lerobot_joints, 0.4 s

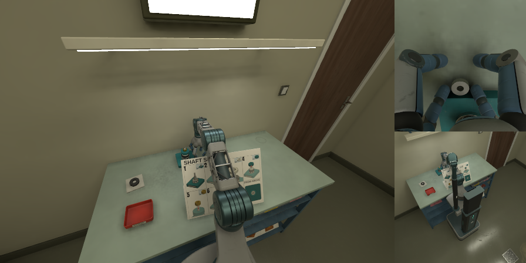R joints 21 -15 57 55 0 68 -141, 731 -113 26, 0 0 -100, -71 71 0, 62, tips 0 -41 158, 41 0 158, 0 41 158, -41 0 157. Torso joints 586. Base. Camera 24 135 727, 79 -26 -56, -32 -95 0
{"j1.pos": 20.7, "j2.pos": -14.7, "j3.pos": 56.8, "j4.pos": 55.1, "j5.pos": 0.2, "j6.pos": 68.1, "j7.pos": -141.1, "grip.pos": 39, "thumb_x.pos": 0.0, "thumb_y.pos": -40.7, "thumb_z.pos": 157.8, "index_x.pos": 41.2, "index_y.pos": 0.0, "index_z.pos": 157.7, "middle_x.pos": 0.0, "middle_y.pos": 40.7, "middle_z.pos": 157.7, "ring_x.pos": -40.8, "ring_y.pos": 0.0, "ring_z.pos": 157.4, "t1.pos": 585.9, "forward.pos": 0.0, "left.pos": 0.0, "turn_left.pos": 0.0}

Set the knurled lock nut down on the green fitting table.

{"j1.pos": 20.7, "j2.pos": -14.8, "j3.pos": 57.3, "j4.pos": 55.4, "j5.pos": 0.2, "j6.pos": 67.3, "j7.pos": -141.1, "grip.pos": 39, "thumb_x.pos": 0.0, "thumb_y.pos": -40.8, "thumb_z.pos": 157.7, "index_x.pos": 41.3, "index_y.pos": 0.0, "index_z.pos": 157.7, "middle_x.pos": 0.0, "middle_y.pos": 40.8, "middle_z.pos": 157.6, "ring_x.pos": -40.7, "ring_y.pos": 0.0, "ring_z.pos": 157.7, "t1.pos": 585.9, "forward.pos": 0.1, "left.pos": 0.0, "turn_left.pos": 0.0}
